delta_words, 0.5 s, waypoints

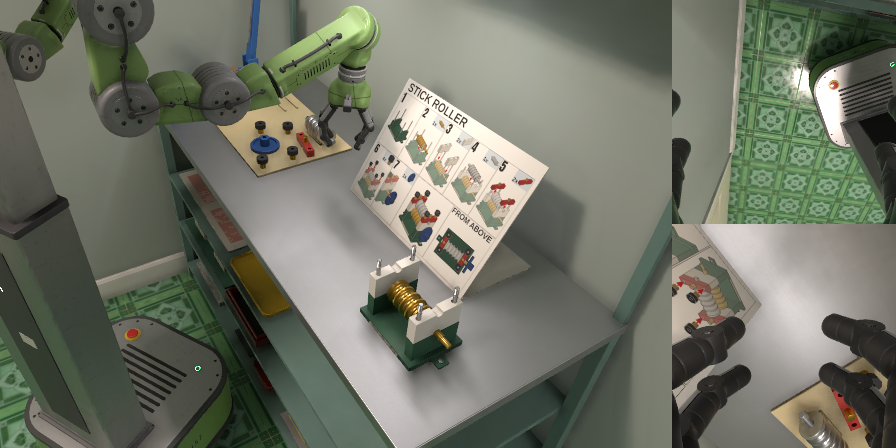R 28 658 1109, -8 100 -1, -99 -8 6, 48, tips 18 -32 147, 18 32 146, -18 32 147, -18 -32 146. L -585 626 1410, 0 100 0, 63 0 -78, 126, tips 18 74 147, 18 -74 147, -18 -74 147, -18 74 147. Base. Camera 809, 1 63 77, 100 -2 0

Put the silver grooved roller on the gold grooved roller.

R left 47 down 30 away 192 ccw 26 tipleft 2 close 1t500500500i500500500m500500500r500500500 B500500500
